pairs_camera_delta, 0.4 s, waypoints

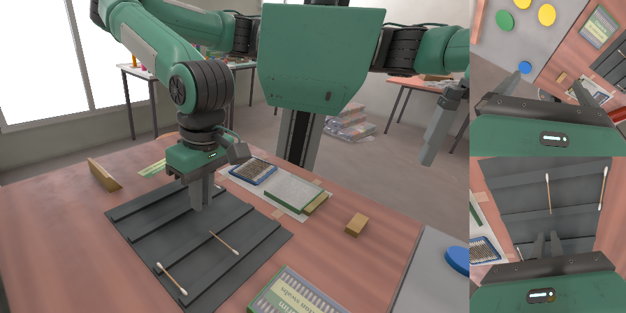R -61 81 458, -7 86 50, -65 34 -68, 13. L 301 11 300, -6 87 49, -94 -22 28, 110. Camera 351, 6 -87 -49

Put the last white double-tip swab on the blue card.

R: position x=-43 y=+65 z=-86 rotation rx=-1.2 ry=+1.3 rz=+0.1 | L: position x=+0 y=+0 z=+0
